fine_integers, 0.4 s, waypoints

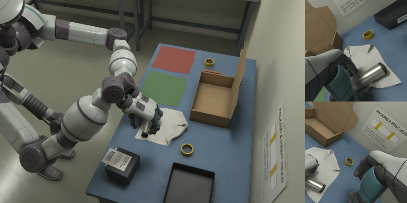R 859 -171 1042, -5 -2 -100, 99 11 -6, 50, tips 21 23 153, 30 93 154, 5 93 155. L 823 -2 879, 0 -1 -100, -99 -14 0, 62, tips 21 -17 153, 30 -99 155, 6 -99 155. Base. Camera 1096 -807 1939, -20 65 -74, 96 29 0
85871,-17110,104226,-20743,-23224,821,5008,2122,2277,15325,2989,9332,15448,545,9317,15479,82336,-241,87926,23638,-20586,107,6162,2149,-1704,15318,2955,-9917,15454,597,-9894,15471,0,0,0

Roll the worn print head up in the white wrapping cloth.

85884,-17123,104217,-20743,-23224,822,5003,2156,2255,15373,2986,9337,15445,543,9262,15484,82338,-244,87927,23639,-20586,108,4841,2159,-2365,15322,2952,-9124,15457,600,-9086,15469,10,8,-1
